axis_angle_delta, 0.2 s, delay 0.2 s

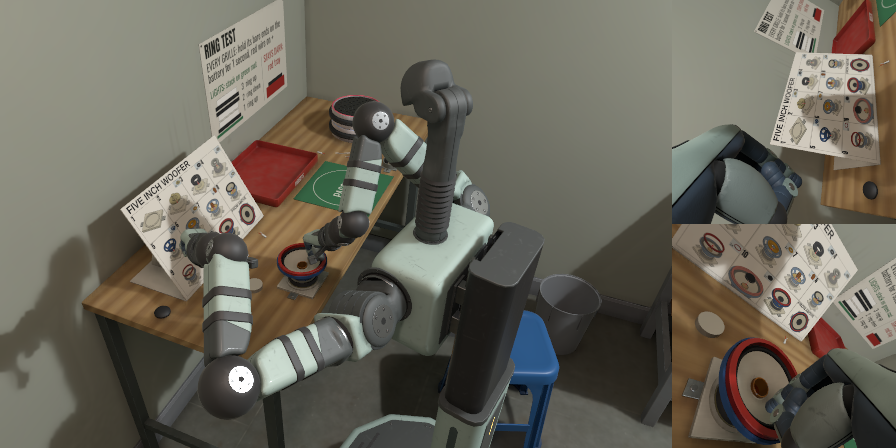R 386 -41 124, 9 -5 -100, 94 -32 10, 0, tips 18 37 67, 14 40 105, 5 36 62, -9 34 56. L 460 270 305, 40 4 -92, -78 54 -32, 0, tips 19 -38 68, 14 -41 105, 5 -37 63, -9 -34 56. Base. Camera -297 824 1089, 46 -65 -61, -81 -58 1

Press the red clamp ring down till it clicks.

right position: 0.7 -1.4 -0.1; rotation: 0.08 -0.12 0.99 15.0; thumb: 0.0 0.0 0.0; index: 0.0 0.0 0.0; middle: 0.0 0.0 0.0; ring: 0.0 0.0 0.1
left position: -0.1 -5.0 -3.3; rotation: -0.08 0.22 -0.97 13.3; thumb: -0.1 0.1 0.0; index: 0.0 0.2 -0.1; middle: 0.0 0.0 0.0; ring: 0.0 0.0 0.0
base: 0.0 0.0 0.0
